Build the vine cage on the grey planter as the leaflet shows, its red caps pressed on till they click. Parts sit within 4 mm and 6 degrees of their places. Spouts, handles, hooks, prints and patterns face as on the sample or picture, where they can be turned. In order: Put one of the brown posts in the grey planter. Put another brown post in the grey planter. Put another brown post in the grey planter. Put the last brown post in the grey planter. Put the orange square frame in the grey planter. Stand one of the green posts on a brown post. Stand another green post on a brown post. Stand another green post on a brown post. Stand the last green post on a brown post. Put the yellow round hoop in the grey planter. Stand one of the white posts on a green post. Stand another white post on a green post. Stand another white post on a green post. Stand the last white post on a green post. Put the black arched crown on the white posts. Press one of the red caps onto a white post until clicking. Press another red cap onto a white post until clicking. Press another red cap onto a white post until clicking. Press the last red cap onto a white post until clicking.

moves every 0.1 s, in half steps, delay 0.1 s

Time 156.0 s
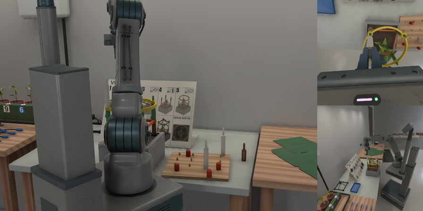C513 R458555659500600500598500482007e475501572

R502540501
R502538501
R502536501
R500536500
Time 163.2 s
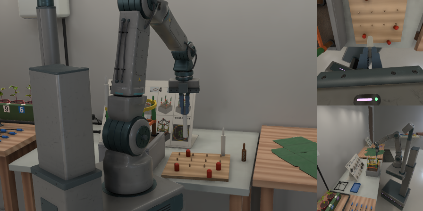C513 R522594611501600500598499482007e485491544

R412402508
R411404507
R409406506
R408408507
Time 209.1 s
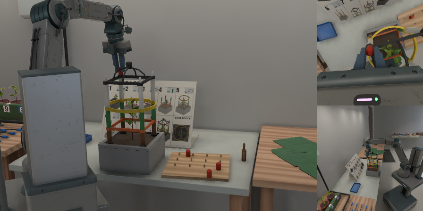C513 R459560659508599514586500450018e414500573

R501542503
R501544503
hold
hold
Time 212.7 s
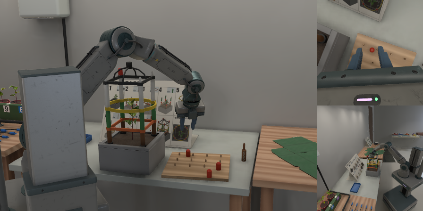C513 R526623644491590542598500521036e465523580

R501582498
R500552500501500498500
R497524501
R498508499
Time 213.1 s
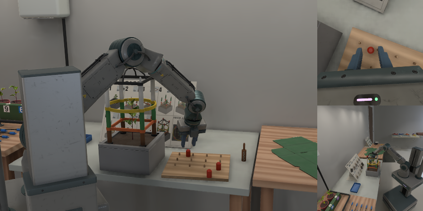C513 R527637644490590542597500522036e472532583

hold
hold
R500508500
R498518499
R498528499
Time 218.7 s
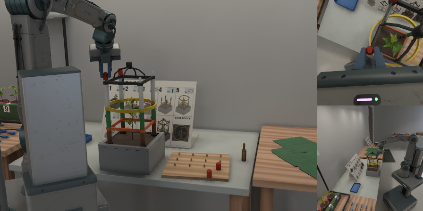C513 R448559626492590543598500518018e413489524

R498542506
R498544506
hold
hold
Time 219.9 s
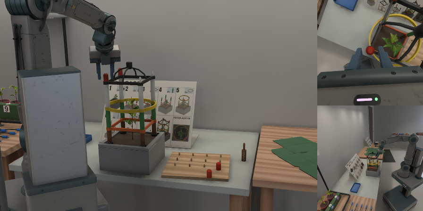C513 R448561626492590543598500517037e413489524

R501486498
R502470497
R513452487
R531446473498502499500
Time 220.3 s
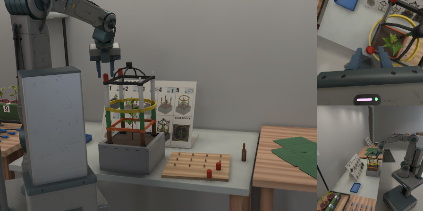C513 R448559626492590543598500517037e413489523

R563470451494508498500
R588504434491512499500
R603536430488516499500
R606552434487518498500
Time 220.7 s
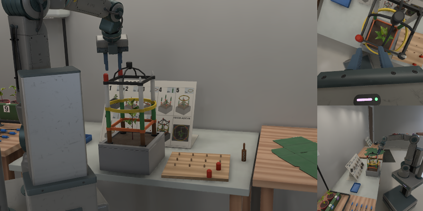C513 R459552617495592540599500513037e413489520

R604566443486518500500
R605572448486518500500
R604576455486518500500
R601578458486518500500
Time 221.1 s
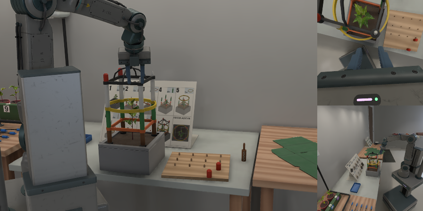C513 R480564604499595532600501501037e417489527

R600584464486518500500
R599588468486518500500
R597590472486518500500e571524577
R595590475486520500500
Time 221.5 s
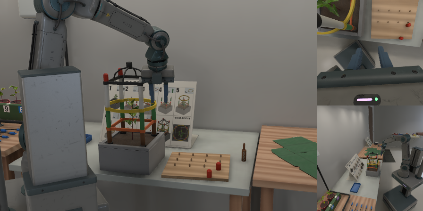C513 R500581596502598522599501488037e428491543

R594594479487520501500
R589598486486518503500
R586602488486518503500
R583604492486518503500
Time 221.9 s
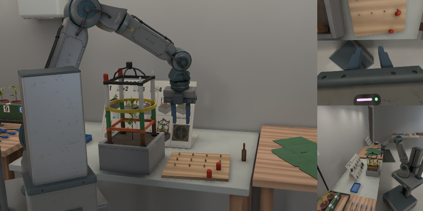C513 R519600591502599512597501475037e445499558

R578606495489518502500
R572608498489516502500
R558606501492512502500
R544600503494508501500
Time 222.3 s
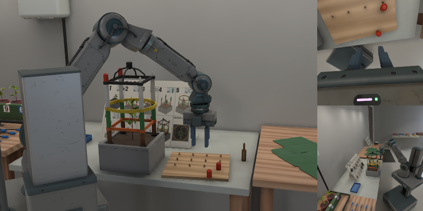C513 R535621590501600502593500463037e463515571

R525576502
R511550502
R501522503
hold
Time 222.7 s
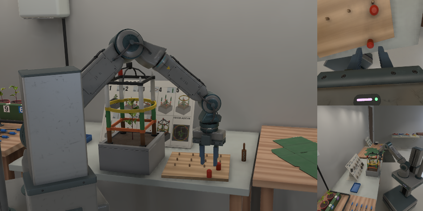C513 R541638590500600500592500460037e472526576

hold
hold
R500508500
R500518500
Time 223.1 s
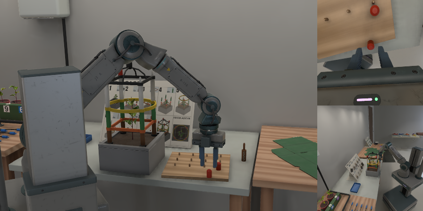C513 R541639590500600500592500460037e473527576

R499528502
R499528502
R500526500
R500522500
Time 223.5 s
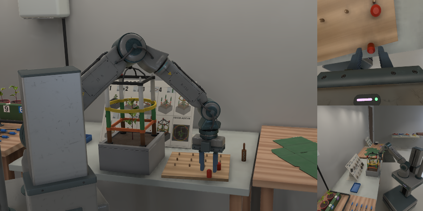C513 R541644590500600500592500460037e474529577

R500514500
R499506502
hold
R500500500500500500464
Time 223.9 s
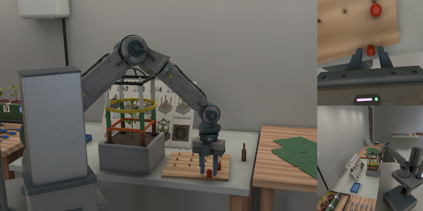C513 R541646590500600500592500460037e475531577

R500500500
hold
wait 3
R500486500
R498466503
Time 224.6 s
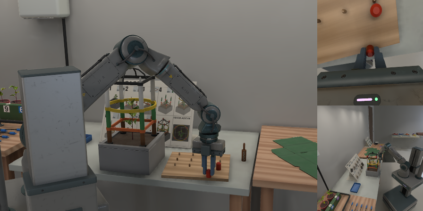C513 R541647590500600500592500460018e475531577

R488434514
R476410525
R464394538500502500500
R453390551
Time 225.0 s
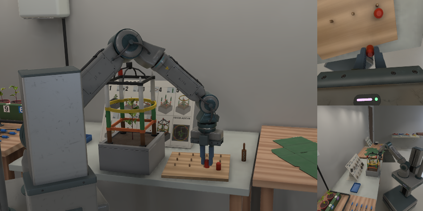C513 R539635593500600500592500460018e470524576

R449390557499502502500
R447392560499502502500
R445394562500502500500
R443396563500502500500
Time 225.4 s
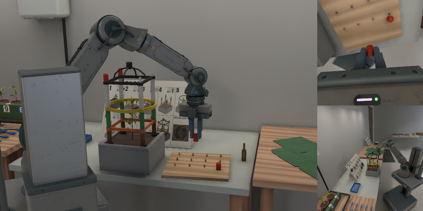C513 R529613604500600500591500459018e457514576

R443398563500502500500
R443398563
R443400565500502500500
R440400566
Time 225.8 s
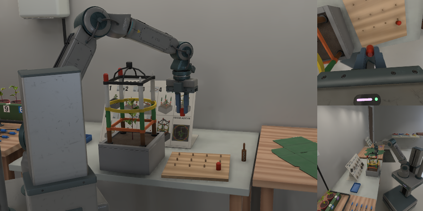C513 R520594615501600500590500457018e445507574

R439402568499502502500
R439402568501502503500
R439404568502502501500e474504516
R439406568500502500500
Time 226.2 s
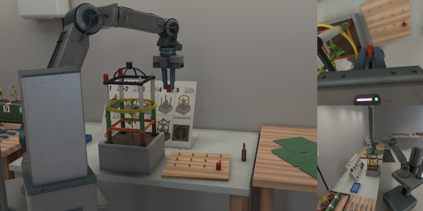C513 R506571631500600500590500456018e439505575

R440412566500502500500
R447424560
R460448545
R472472530
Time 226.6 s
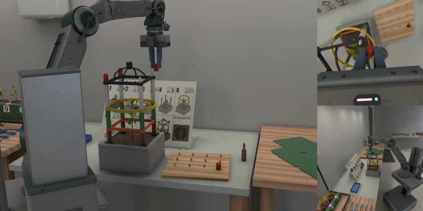C513 R495553644500600500589500455018e436507580

R487490515
hold
hold
R501500498
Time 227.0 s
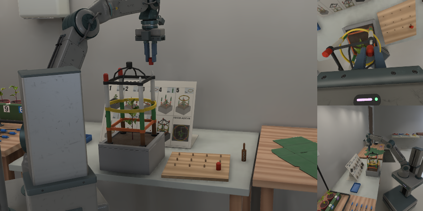C513 R491549648500600500589500455018e436509582

hold
hold
R503512499
R504524501
R504532501
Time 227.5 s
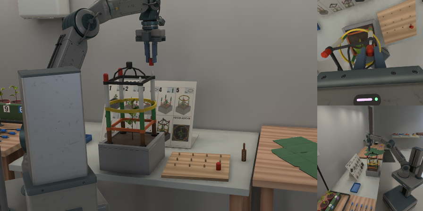C513 R491550648500600500589500455018e436509582

R502534501
R500534500
R500534500
R500532500
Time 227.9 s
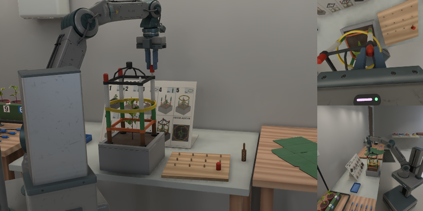C513 R492558648500600500589500455018e435508582

R500532500
R500532500
R500542500
R501544503
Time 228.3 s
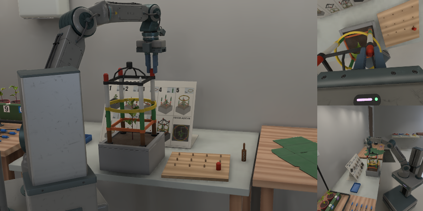C513 R492560648501600502589500455018e434508581

hold
hold
R501522503
R501506503
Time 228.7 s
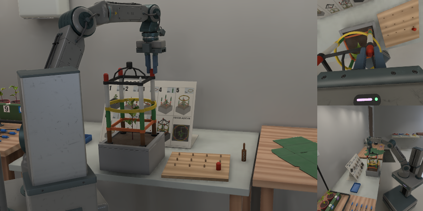C513 R492561648501600502589500455018e434507581

R501502503
R500500500497500501518
hold
hold
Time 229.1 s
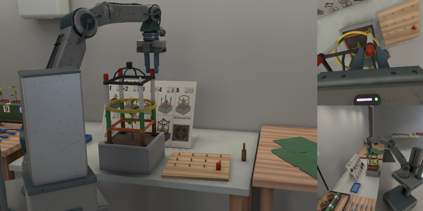C513 R492561648500600500589500455036e434508582

hold
R500496500
R500482500
R501468498
R513454492
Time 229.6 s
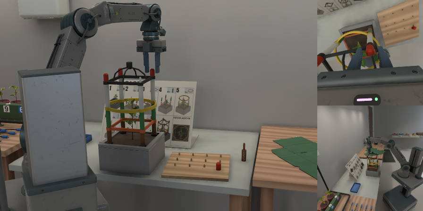C513 R492560648500600499589500455036e435508582

R530458481500502500500
R555496465
R574544451500502500500
R586580445500502500500
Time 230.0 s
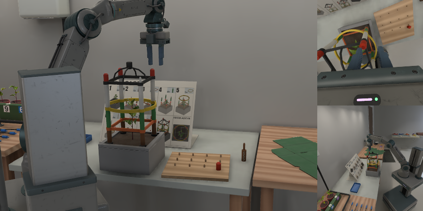C513 R496552646500600500589500454036e438509581

R586592445500504500500
R582598447
R579602448500504500500
R577604448
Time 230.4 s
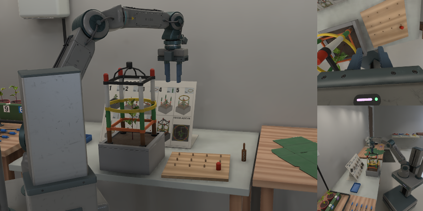C513 R514571633500600500588500452036e445510580

R575604450500504500500
R573606450
R572608452501504498500
R570610454
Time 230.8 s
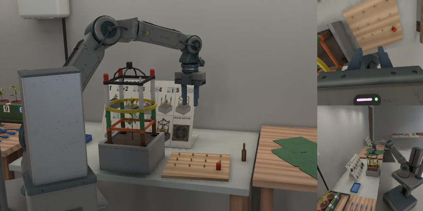C513 R530592623499600500587500450036e455516581

R568610454500504500500
R565612457500504500500e559558513
R563614458
R552612463501502498500
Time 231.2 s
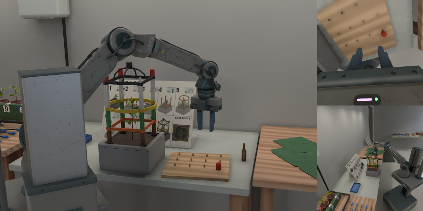C513 R543615613499600500586501448036e467526582

R543606469
R527578482
R512552493
R501524498
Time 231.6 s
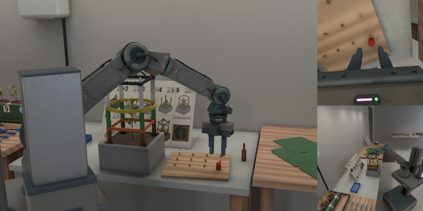C513 R552636607499600500585500447036e477538583

hold
hold
hold
hold
R499508502
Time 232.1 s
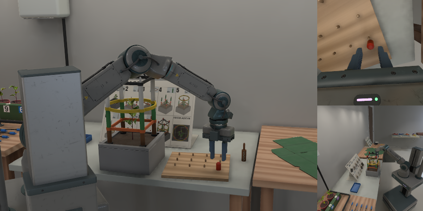C513 R552639606500600500585500447036e478540583

R501518503
R501528503
R502528501
R499526502
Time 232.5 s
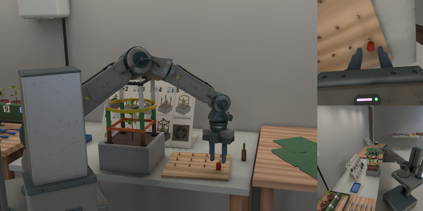C513 R552642607500600500585500448036e479541583

R499520502
R500512500
R500506500
hold
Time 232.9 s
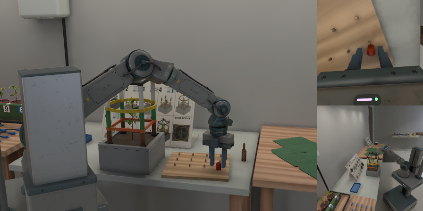C513 R552646607500600500585500448036e480544584

hold
R498500499500500500464
hold
hold
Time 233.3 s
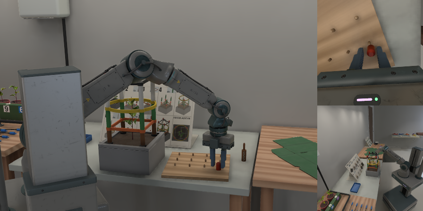C513 R552646607500600500585500448018e480544584

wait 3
R500486500
R497468501
R487434501
R472410502
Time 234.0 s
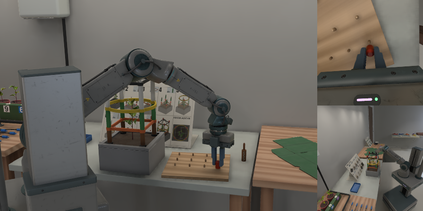C513 R552644607500600500585500447018e479542584

R453392504
R439388504
R429388508
R425390507
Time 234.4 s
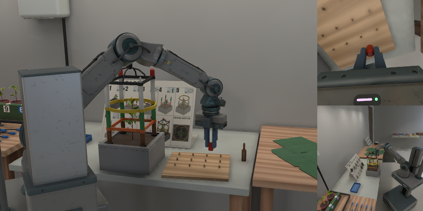C513 R544624608500600500585500447018e469527581

R422394507
R422394507e420436475
R419396508
R417398508
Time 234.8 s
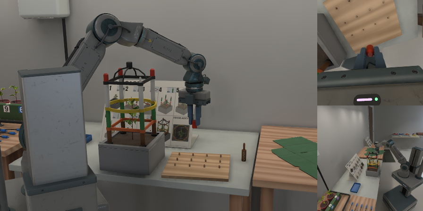C513 R530604609500600501585500448018e453512576

R415398507497500501500
R414398509
R414400509
R411402510
